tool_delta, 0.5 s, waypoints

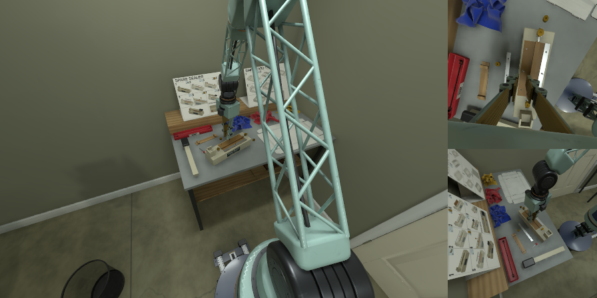R 22 666 792, 0 100 -1, 61 -1 -79, 22. Camera 792, 0 71 70, 100 0 0

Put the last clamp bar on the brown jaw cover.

R478438555501500500500
